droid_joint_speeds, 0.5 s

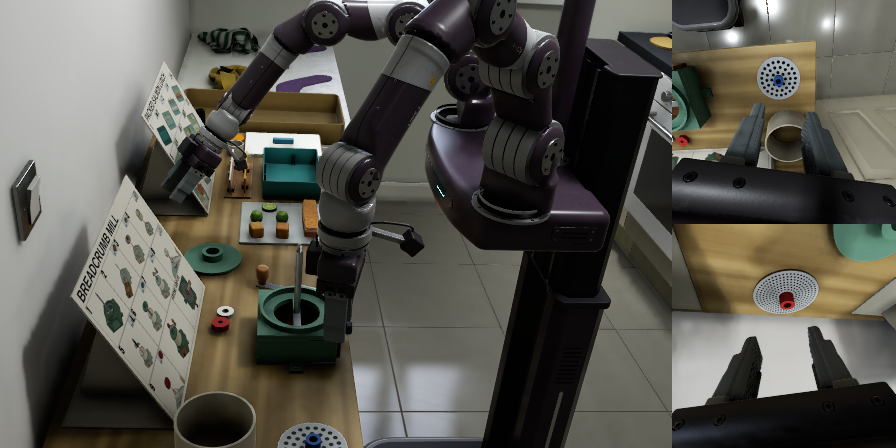R joints 9 56 25 64 91 20 -117, 663 -202 116, 58 26 -77, -41 91 0, 50. L joints 40 21 21 95 -1 42 -55, 366 445 252, -1 0 -100, 26 97 0, 40. Torso joints 829. Base. Camera 472 1278 869, -10 -87 -48, -100 7 7

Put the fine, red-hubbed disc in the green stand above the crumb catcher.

[0.01, -0.05, 0.06, 0.01, 0.05, 0.01, -0.07, 0.47, 0.01, -0.05, 0.01, 0.05, 0.00, -0.02, -0.01, 0.58, 0.000, 0.062, 0.040, -0.013]
